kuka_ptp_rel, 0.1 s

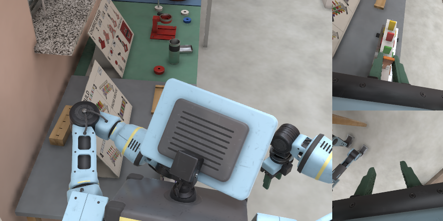R joints -36 120 83 123 106 -95 11, 416 -268 193, 0 -1 -100, 79 -62 1, 54. L joints 137 24 -100 136 -126 101 117, 467 89 181, 76 10 -64, 13 -99 0, 20. Torso joints 345. Base. Camera -515 -68 1316, 72 13 -68, 20 -98 2

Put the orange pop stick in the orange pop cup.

L: PTP_REL {A1 -1.21, A2 -0.30, A3 -1.15, A4 -0.01, A5 -1.77, A6 0.02, A7 0.67}
L: GRIP(11.7)
